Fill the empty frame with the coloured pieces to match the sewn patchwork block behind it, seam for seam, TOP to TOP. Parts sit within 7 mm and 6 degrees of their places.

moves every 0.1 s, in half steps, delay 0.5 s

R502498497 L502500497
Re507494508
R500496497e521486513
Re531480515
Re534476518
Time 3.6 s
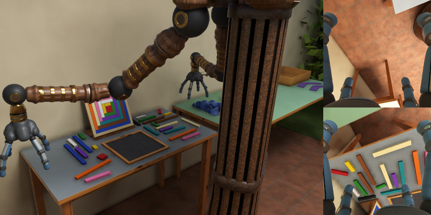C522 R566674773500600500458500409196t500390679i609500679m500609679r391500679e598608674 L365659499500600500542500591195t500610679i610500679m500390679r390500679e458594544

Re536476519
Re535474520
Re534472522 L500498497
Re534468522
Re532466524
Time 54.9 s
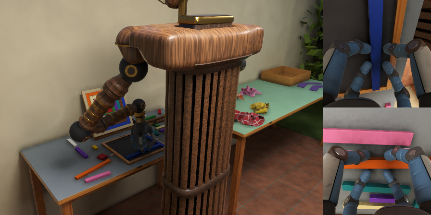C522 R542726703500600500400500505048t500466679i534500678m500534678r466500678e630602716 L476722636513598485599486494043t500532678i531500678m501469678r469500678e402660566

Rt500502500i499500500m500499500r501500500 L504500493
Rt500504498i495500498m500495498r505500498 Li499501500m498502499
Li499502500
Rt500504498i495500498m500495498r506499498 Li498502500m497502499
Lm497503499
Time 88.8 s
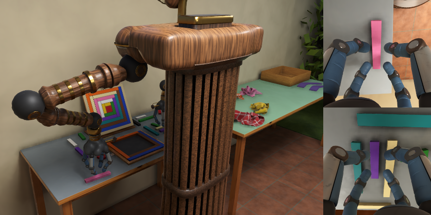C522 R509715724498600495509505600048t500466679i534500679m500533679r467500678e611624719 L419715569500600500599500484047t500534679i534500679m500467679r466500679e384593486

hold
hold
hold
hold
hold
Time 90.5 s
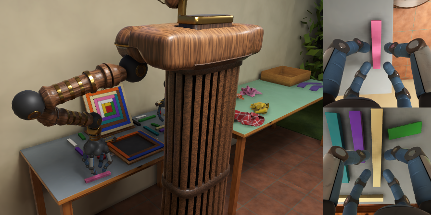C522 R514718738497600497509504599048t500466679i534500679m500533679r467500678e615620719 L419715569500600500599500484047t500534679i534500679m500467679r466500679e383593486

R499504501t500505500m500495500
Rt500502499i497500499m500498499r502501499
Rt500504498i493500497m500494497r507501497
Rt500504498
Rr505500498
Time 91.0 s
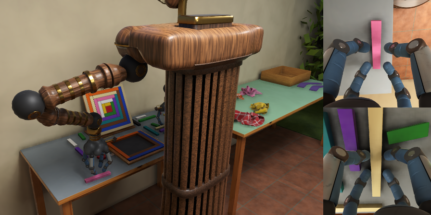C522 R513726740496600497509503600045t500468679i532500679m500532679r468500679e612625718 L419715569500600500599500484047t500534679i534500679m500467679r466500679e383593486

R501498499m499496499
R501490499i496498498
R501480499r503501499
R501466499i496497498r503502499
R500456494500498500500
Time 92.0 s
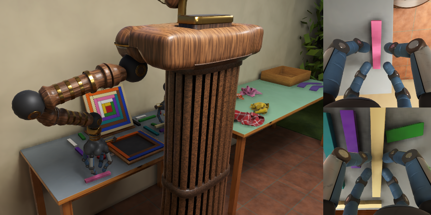C522 R512721740496600497509503600035t500472678i527501678m501527678r472499678e613623719 L419715569500600500599500484047t500534679i534500679m500467679r466500679e384593486

R443502423500462500500i496496499m498497499e435506525
R446502425500462500500e435508522
R449500428500462500500e432506520
R451500429499464501500e429504517
R451502429499464501500
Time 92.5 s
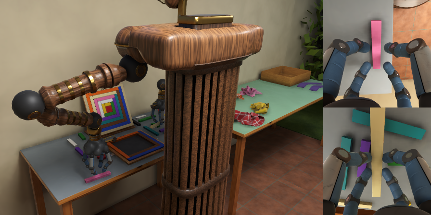C522 R500715723497600497483502599035t500472678i527501678m501527678r472499678e605620724 L419715569500600500599500484047t500534679i534500679m500467679r466500679e383594486

R451502432500462500500
R451502432500462500500
R451502432499462501500e418502508
R452500433499462501500e415500505
R452500433499462501500e414502501
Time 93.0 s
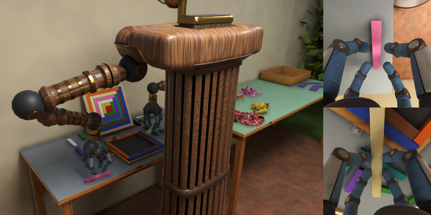C522 R485715704499600497450502586036t500472678i527500679m501527678r472499678e587621730 L419715569500600500599500484047t500534679i534500679m500467679r466500679e383593486

R452502431499464501500i496496498m497497499r503503499e410504495
R449502431500464500500
R448500429500462500500
R446502425499462501500
R446502422499462501500e402502475
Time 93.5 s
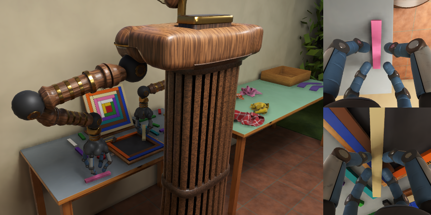C522 R471716685500600497422502563036t500472678i527500679m501527678r472499678e565622733 L419715569500600500599500484047t500534679i534500679m500467679r466500679e384593486

R443502417499462501500e396500469
R441502418499466501500e402502463
R454500435499474501500
R468498455499482501500
R486500477
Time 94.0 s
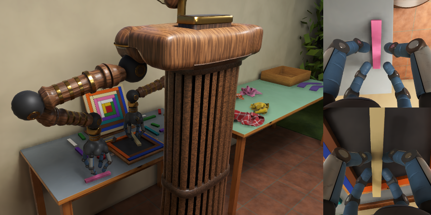C522 R457717665502600496405503531036t500472678i527500679m500527678r472499678e540624729 L419715569500600500599500484047t500534679i534500679m500467679r466500679e384593486

hold
hold
hold
hold
hold
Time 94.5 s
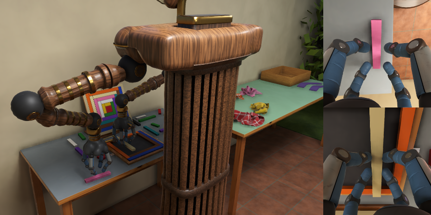C522 R444718648503600496400503506036t500472678i527500679m500527678r472499678e517624721 L418715569500600500599500484047t500534679i534500679m500467679r466500679e383594486

R503504497506500508500
R503510497511500515500
R504516498509500514500
R504520498506500508500
R507516495
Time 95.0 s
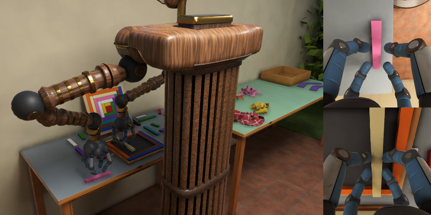C522 R444718648503600496400503507036t500472678i527500679m500527678r472499678e516625720 L419715569500600500599500484047t500534679i534500679m500467679r466500679e384594486

R508508494i497497498m497498499r502502499
R505506497497500497500t500501500i499499500m499499500r501501500
R504508498494500495500t500499500i501500500m500501500r499500500
R501510501491500492500t500498500i502500500m500501500r499500500e499500499
R500510503490500494500t500498500i502499500m500502500r498500500e497498500
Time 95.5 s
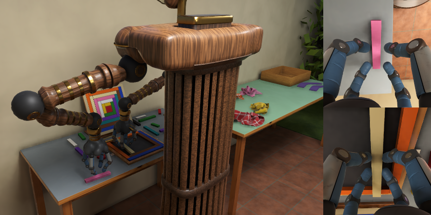C522 R444722648494600503400494506036t500472678i527500679m500527678r472499678e517627720 L419715569500600500599500484047t500534679i534500679m500467679r466500679e384594486

Rt500497500i503499500m500502500r497500500e497500500
R501500501497500500500m500502500
R504492501494500510500r496500500
R506484502489500522500t500498500
R504484501486500525500t500499500i502500500m500502500r499501500
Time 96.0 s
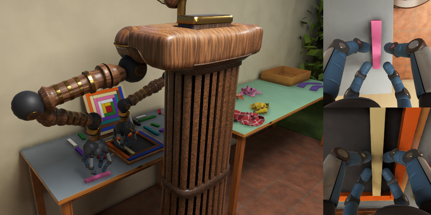C522 R444725647498600498400499507039t500470678i528501679m500528679r471499678e517628719 L419715569500600500599500484047t500534679i534500679m500467679r466500679e384594486

R497490495483500522500r500501501
R483496483488500513500i502500500m500502500r500501501
R471498472
R473498473
R482498484e475498492
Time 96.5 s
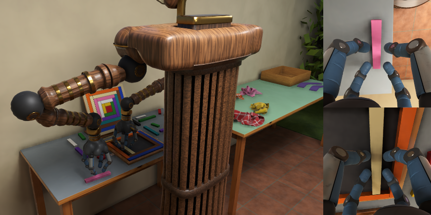C522 R444723647489599491401490507044t500467678i531500679m500531679r467499678e524629722 L418715569500600500599500484047t500534679i534500679m500467679r466500679e383594486

R494498495
Rt500501500
Rt500502500
Rt500502500r501503499
R501498499
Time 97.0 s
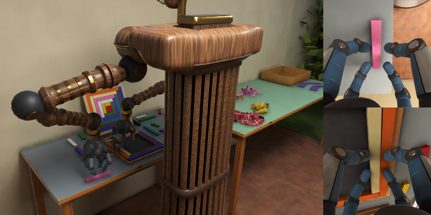C522 R438722642482597484402483508046t500467678i533500679m500533679r467499679e528632721 L418715569500600500599500484047t500534679i534500679m500467679r466500679e384594485

R504494501501500499500t500502499r502503499
R509486505503500497500i501500500m500501500
R509472505508500491500r501503499
R512460508513500485500t500499500r500501500
R534470528511500488500r499499500
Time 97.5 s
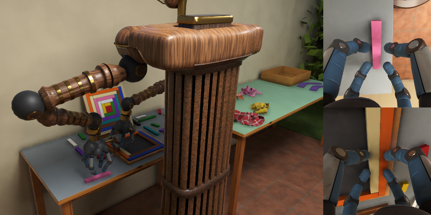C522 R438722642482597484402483508047t500466679i533500679m500533679r466498679e526632721 L419715569500600500599500484047t500534679i534500679m500467679r466500679e384594486

R563490553505500494500r499498501e547474534
R581498572e581474545
R587498577501500499500e590472543
R587500577503500497500e593470537
R584500574e591466533
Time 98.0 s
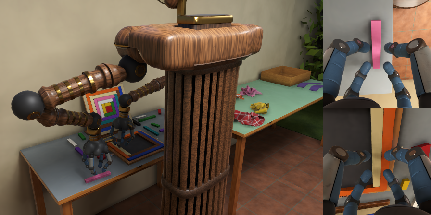C522 R440716644489599491401490507047t500467678i534500679m500533679r467502678e521628721 L419715569500600500599500484047t500534679i534500679m500467679r466500679e384594485

R582500573503500497500e592464529
R584498574e594460524
R585498576501500496500e592454520
R585500576501500496500e592454514
R585500576503500497500e588452509
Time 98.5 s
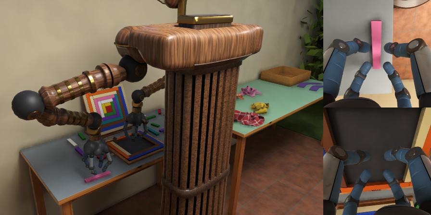C522 R461715663491599493401492507048t500466678i534500679m500534679r466500679e543620732 L419715569500600500599500484047t500534679i534500679m500467679r466500679e384594486

R585500573503500497500e587450505
R584498574503500497500e584450499
R584498574e582448495
R585500576501500496500
R584498574503500497500
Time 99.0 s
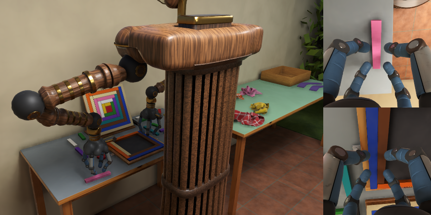C522 R484715684493600494400494506048t500466678i534500679m500534679r466500679e569609738 L419715569500600500599500484047t500534679i534500679m500467679r466500679e384593485

R584498574503500497500
R584498574503500497500e561446485
R584500574e554446484
R584500574503502497500e557460478
R582498573e573490463
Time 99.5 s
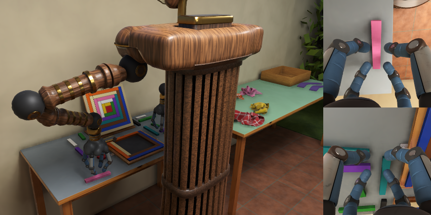C522 R507715705495600496400496506048t500466678i534500679m500534679r466500679e594595737 L419715569500600500599500484047t500534679i534500679m500467679r466500679e384593485

R584498574503500497500e567492463
R584498574503500497500e563496462
R584498574503500497500e560504460
R584500572
R579500568
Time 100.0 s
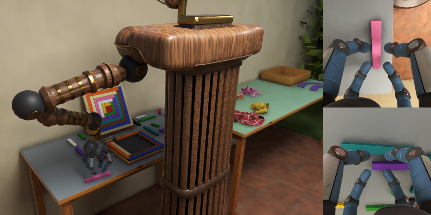C522 R529715725497600498400498507048t500466678i534500679m500534679r466500679e612582732 L419715569500600500599500484047t500534679i534500679m500467679r466500679e384594486

R563498556503500497500
R542498537
R521498519
hold
hold
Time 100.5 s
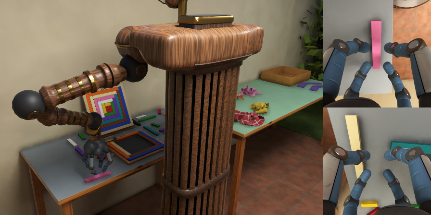C522 R552715746499600499400499507048t500466678i534500679m500534679r466500679e629581721 L419715569500600500599500484047t500534679i534500679m500467679r466500679e383593486

R500498497
R500502497
R500522497
R501544496e489532506
R501550496
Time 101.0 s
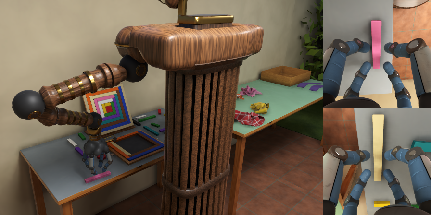C522 R560715753500600500400500507048t500466678i534500679m500534679r466500679e633579719 L419715569500600500599500484047t500534679i534500679m500467679r466500679e383593486

R501542499t500502500i498500500m500498500r503500500e500544494
R499524499t500504500i495500500m500495500r505500500e506536490
R500510497t500504500r505500500e500516497
Rt500504500i495500500m500495500r504500500
Ri497500499m500497499r504500499
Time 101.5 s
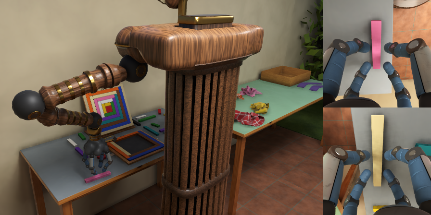C522 R560722753500600500400500506048t500466678i534500679m500534679r466500679e632582719 L419715569500600500599500484047t500534679i534500679m500467679r466500679e383594486

Rt500503498i495500497m500495497r506500497
hold
R501498499t500504499i495499498m499495498r506501498
R501490499
R501480499i496498499m498496499
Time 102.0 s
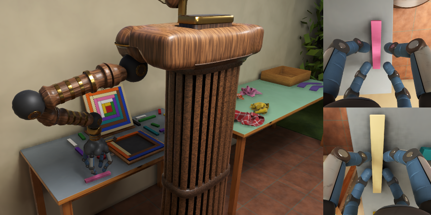C522 R560726753500600500400500507038t500471679i529500679m500529679r471500679e632589718 L419715569500600500599500484047t500534679i534500679m500467679r466500679e384593486

R501466499
R497454495500502500500
R475454480500510500500
R450460463500518500500
R429476447500524500500e477512517
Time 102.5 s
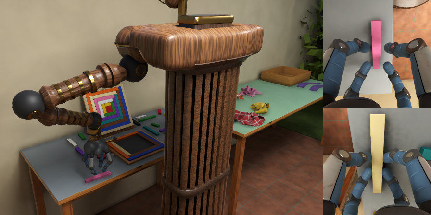C522 R560726753500600500400500507035t500473678i527501678m501527678r474499678e632588718 L419715569500600500599500484047t500534679i534500679m500467679r466500679e383593486

R417490440500528500500e467530522
R413498436500532500500t500503498i496497498m497496498r504503498e462544522
R414500434500534500500e457552521
R415502436499536501500e454558518
R417502437499536501500e453560517
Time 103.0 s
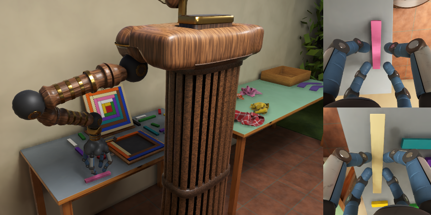C522 R553715748500600500401500516035t500473679i527501678m501527678r474499678e633583718 L419715569500600500599500484047t500534679i534500679m500467679r466500679e383593486

R418502438501536501500e450562514
R419502441501536501500e441566512
R421502441499536501500i496496499m497496499e441564509
R423500442499536501500e435564507
R423500442500536500500e432566504
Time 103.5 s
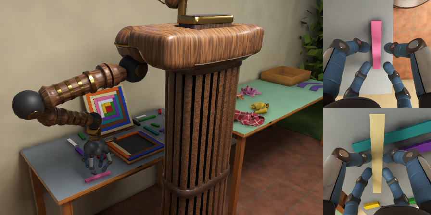C522 R529715731500600500411500546035t500473678i527501678m501527678r473499678e622595724 L419715569500600500599500484047t500534679i534500679m500467679r466500679e383594486

R423502442501536501500e426564501
R423502442501534501500
R420502442500534500500
R421502441500536500500
R420502440500536503500e418562484
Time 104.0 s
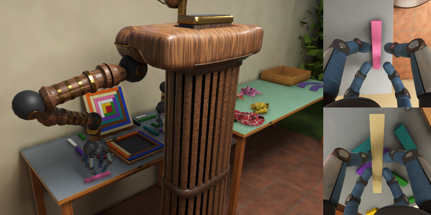C522 R507716715500600500432500573035t500473678i527501678m501527678r473499678e607612727 L419715569500600500599500484047t500534679i534500679m500467679r466500679e383593486

R417500440500536503500e412558481
R417502440501536501500m496496498r504504498e408556474
R417502437501534501500e407554469
R417502437500532503500e407548466
R418502438500530503500e406542464
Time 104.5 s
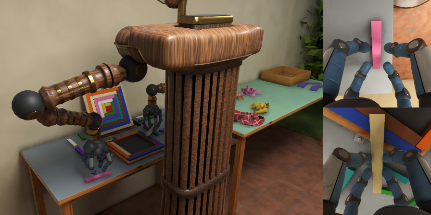C522 R485716699501600500461500592035t500473678i527501678m501527678r473499678e587630725 L419715569500600500599500484047t500534679i534500679m500467679r466500679e383593486

R421500441501528501500e410534463
R438500453501520501500e429524469
R458500468500512503500e452514479
R481500486500506503500
hold
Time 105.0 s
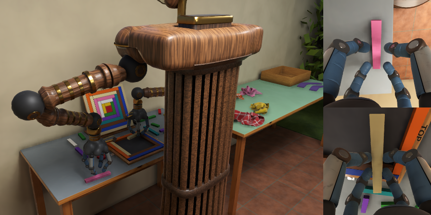C522 R461717682500600500492500600035t500473678i527501678m501527678r473499678e562645718 L419715569500600500599500484047t500534679i534500679m500467679r466500679e383594486

hold
hold
hold
hold
hold
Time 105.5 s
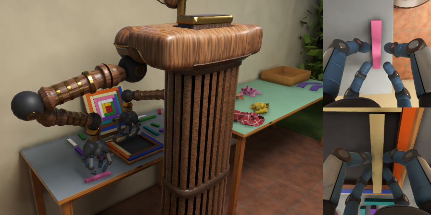C522 R449718673501600501507499600035t500473678i527501678m501527678r473499678e545651711 L419715569500600500599500484047t500534679i534500679m500467679r466500679e383594486

R503498503
hold
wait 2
R500504497507502495500
R498510496512502489500
R498518496512502489500
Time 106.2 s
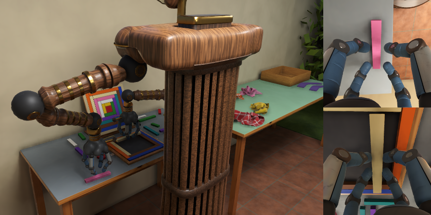C522 R449718673500600501506499600035t500473678i527501678m501527678r473499678e546651711 L419715569500600500599500484047t500534679i534500679m500467679r466500679e384594486

R500520497507502493500
R500514497503500497500
R497508495i497497499m497497499r503503499
R498508496496500504500t500501500i499499500m499499500r501501500
R501508499493500507500t500499500i501500500m500501500r499500500
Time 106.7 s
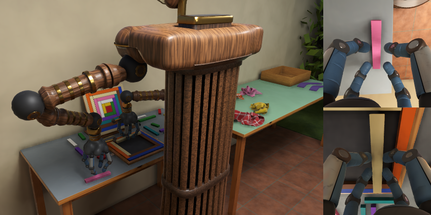C522 R448719673504600505507495600035t500473678i527501678m501527678r473499678e542650711 L419715569500600500599500484047t500534679i534500679m500467679r466500679e384594486

R504510501492500512500t500498500r499500500
R504510501492500512500t500498500i502499500m500502500r498500500e534506504
R504504501493500507500t500497500i503499500m500502500r498500500
R504498501499500504500i503499500m500503500r498500500
R506490500509500508500
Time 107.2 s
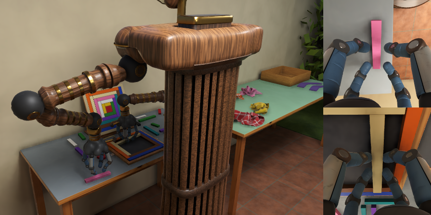C522 R448723673507600507507492599036t500473678i527501678m501528679r473500679e539651709 L419715569500600500599500484047t500534679i534500679m500467679r466500679e383594486

R507484498518500516500t500499500i502500500m499502500r498500500
R503484500524500521500r498500500
R498490506522500520500t500499500m499501500r498501500
R484494521513500512500e498490509
R475498531e485486511
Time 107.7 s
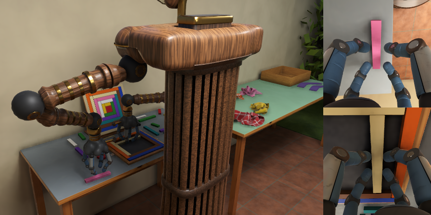C522 R448725673499600502508498600042t500469678i531501678m501530679r470499679e546653709 L419715569500600500599500484047t500534679i534500679m500467679r466500679e384594485

R478500528r499500500
R487500518
R495496509
hold
Rr501501500
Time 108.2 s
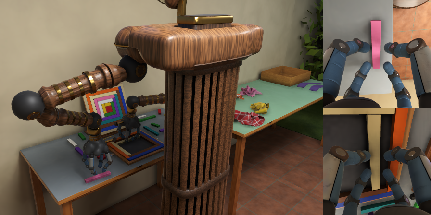C522 R446722675484597519509483598046t500467678i532501678m500532679r468500679e549652710 L419715569500600500599500484047t500534679i534500679m500467679r466500679e383594486

R501500501501500501500
Rt500500501
Rr502502499
hold
R505496497499500499500t500501500
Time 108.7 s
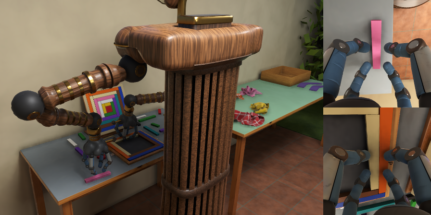C522 R442722679484597518509483598047t500467678i532501678m500533679r466499679e547651711 L419715569500600500599500484047t500534679i534500679m500467679r466500679e383594486

R508488494496500496500t500500499i501500500m500501500
R508472494490500491500
R511460499485500487500t500499500r499500500e488486511
R539470513488500489500e521486516
R570488530494502495500e565492517
R589498542496502499500e590492516
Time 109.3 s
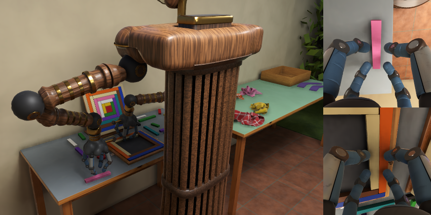C522 R442721679485597518509483598046t500467679i532501678m500533679r466500679e547651711 L419715569500600500599500484047t500534679i534500679m500467679r466500679e383594486

R595500544496502499500e596488516
R596500545497504497500e596482513
R596500545497504495500e594478509
R596500545497502495500e594474506
R595500547496502496500e594472503
